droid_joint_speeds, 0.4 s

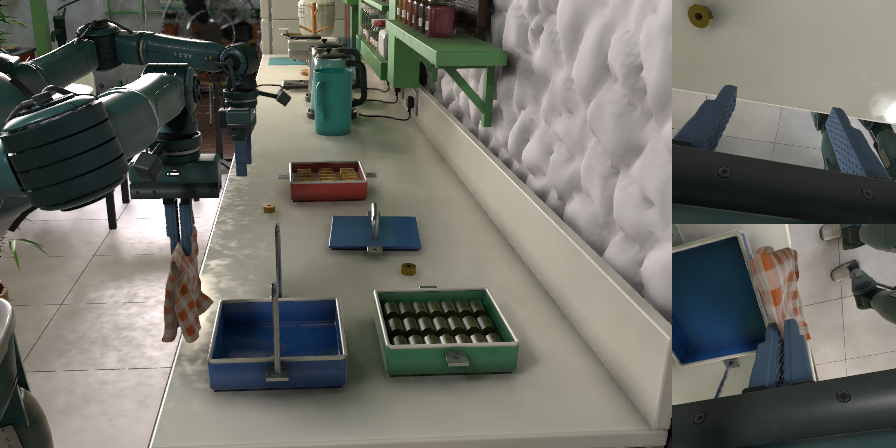R joints 113 51 -97 128 -72 90 -5, 335 -172 176, -1 0 -100, -99 16 1, 3. L joints 116 59 -116 94 -78 86 -161, 476 346 143, 0 0 -100, -22 -98 0, 80. Torso joints 507. Base. Camera 329 -1102 534, 21 92 -34, 97 -23 0

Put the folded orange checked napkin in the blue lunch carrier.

[-0.24, -0.05, -0.11, -0.31, -0.16, -0.08, -0.28, 0.95, 0.00, 0.00, 0.00, 0.00, 0.00, 0.00, 0.00, 0.27, 0.000, 0.000, 0.000, 0.000]
